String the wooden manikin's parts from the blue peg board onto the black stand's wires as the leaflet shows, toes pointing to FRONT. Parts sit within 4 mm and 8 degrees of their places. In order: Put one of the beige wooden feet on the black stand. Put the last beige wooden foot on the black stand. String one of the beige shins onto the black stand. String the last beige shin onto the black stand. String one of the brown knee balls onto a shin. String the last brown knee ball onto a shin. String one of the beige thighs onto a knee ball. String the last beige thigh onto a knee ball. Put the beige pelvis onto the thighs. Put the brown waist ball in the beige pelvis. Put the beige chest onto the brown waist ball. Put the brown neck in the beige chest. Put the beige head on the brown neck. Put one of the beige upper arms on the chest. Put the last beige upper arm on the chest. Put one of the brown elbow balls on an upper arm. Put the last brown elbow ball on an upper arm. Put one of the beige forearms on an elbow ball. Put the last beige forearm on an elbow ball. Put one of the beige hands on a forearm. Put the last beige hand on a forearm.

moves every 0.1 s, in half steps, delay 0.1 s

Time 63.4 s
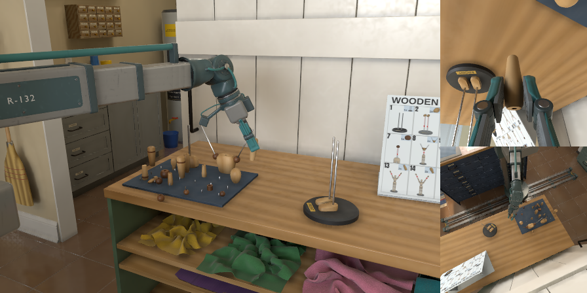C517 R526577507543590501501499600021e480528490

R589440455497546500500
R589440455496546498500
R589440455498546497500
R591438453496546495500
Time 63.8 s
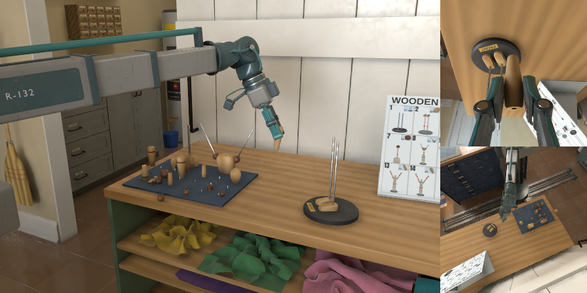C517 R541566499542590487529500596021e496518491

R589438455495544494500
R591440453495544494500
R589440455494544492500
R588440456495544491500
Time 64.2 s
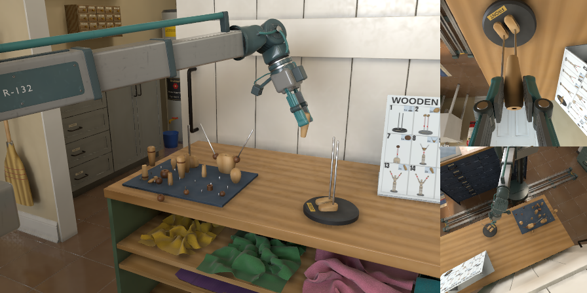C517 R557556491539588474553501585021e512510492

R577448462495538491500
R562462469495532491500
R541490478497526492500
R521516488498520494500
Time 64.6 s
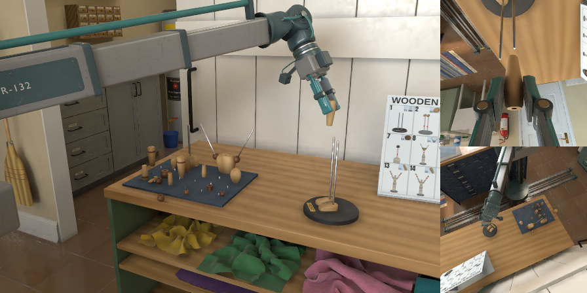C517 R570547485536586463571500570021e527502492

R508530497498512497500
R502530499
R500520500
hold
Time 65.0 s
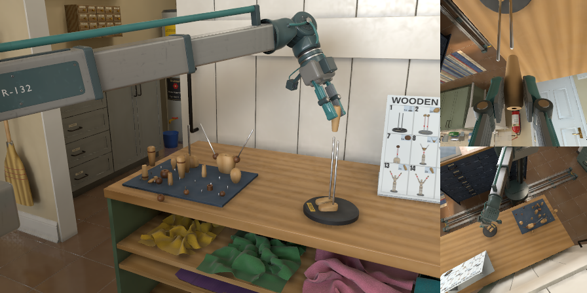C517 R572552484535584460576499565021e531506493

hold
hold
R498506501
R498514501
R498518501
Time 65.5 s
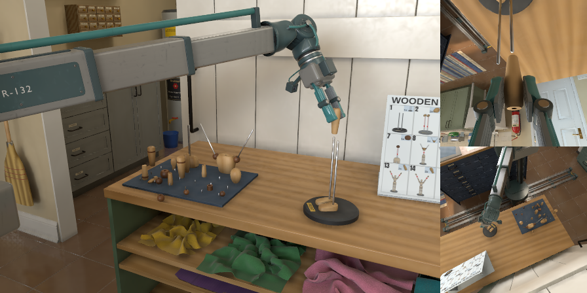C517 R572553484535584460576499565021e530507494

R500514500
R500510500
R500508500
R500508500
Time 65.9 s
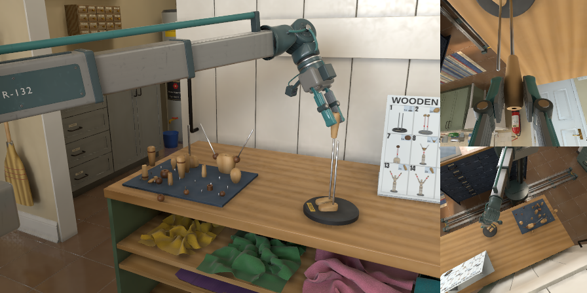C517 R571555484535584460576499565021e530510494

R500504500
hold
hold
R500514500
R500532500
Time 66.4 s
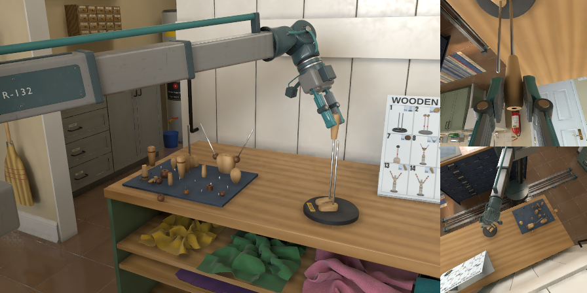C517 R571556484535584460576499565021e530511494

R500554500
R500568500
R500576500
R500578500
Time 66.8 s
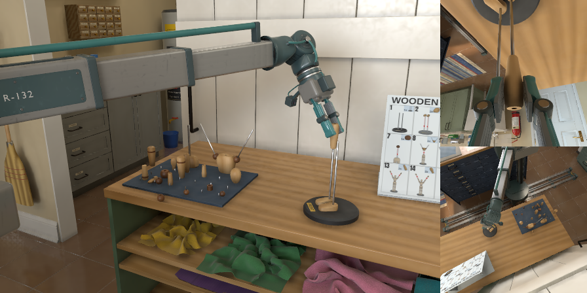C517 R572564484535584460576499565021e530517494

R500580500
R500580500
R500580500
R498578501
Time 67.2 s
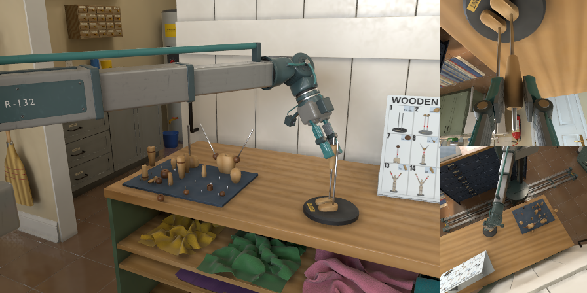C517 R572578484535584460576499565021e530530494

R498576501
R498572501
R500558500
R500540500501500502510
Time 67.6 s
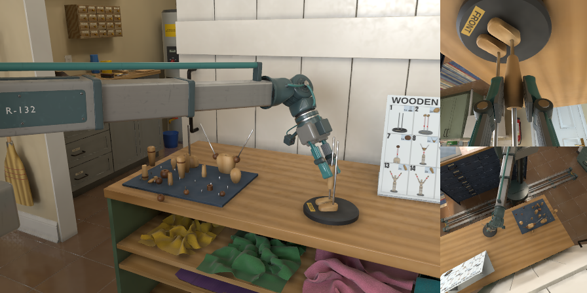C517 R572591484535584460576499565021e530541494

R500522500501500502510
hold
hold
hold
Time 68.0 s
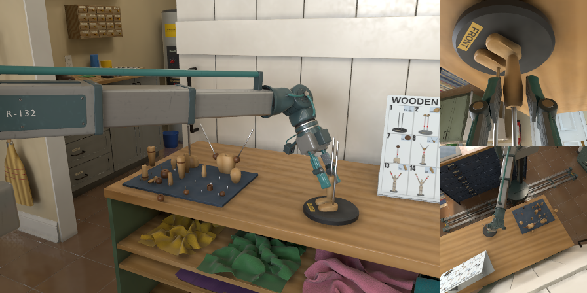C517 R572596484535585460576499565031e530546493

hold
R489492512
R474484526
R448476547500496500500
R425474563500492500500
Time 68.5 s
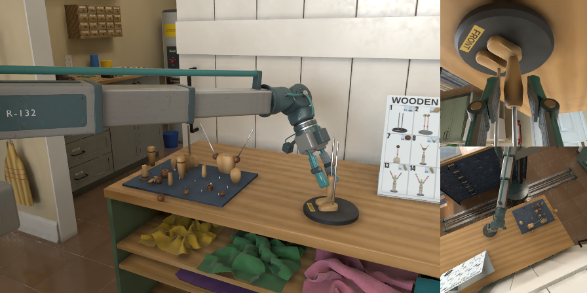C517 R570596485535585460576500565031e529545495

R404480572501486502500
R392486576501484502500
R386492575501482502500
R385492574501480502500
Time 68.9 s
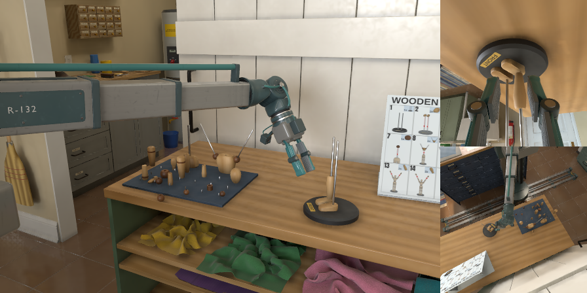C517 R555592497537585463571500570031e514542503

R385492574501480502500
R385492574501480502500
R385494574501480502500
R385494574500480500500
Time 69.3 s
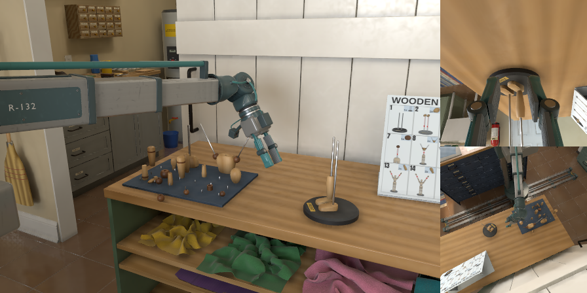C517 R535590510541585468562499578031e493540511

R386494575500480500500
R386492575500482500500
R386492575501482502500
R385492574500480500500
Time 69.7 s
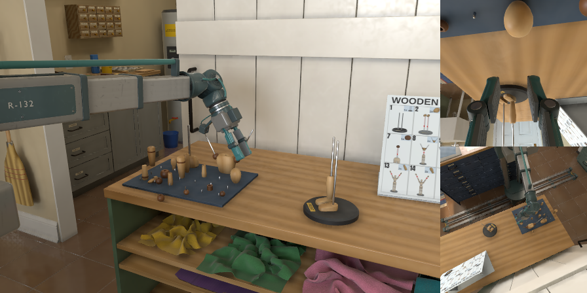C517 R515589523545585473553499585031e473539519

R385494574500480500500
R385494574500480500500
R385492574500480500500
R386492572500480500500
